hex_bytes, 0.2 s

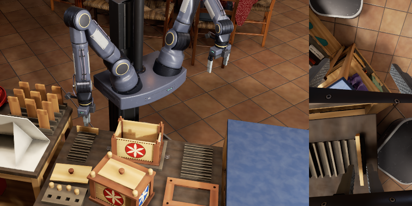R -281 1270 1445, 1 100 0, 16 0 99, 21. L 372 1068 1685, 0 100 0, 77 0 64, 110. Base. Camera 1350, 3 62 79, 100 -4 0

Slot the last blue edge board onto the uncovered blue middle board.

8077FE8AC8158117F8CF6802805800800800800000800800800
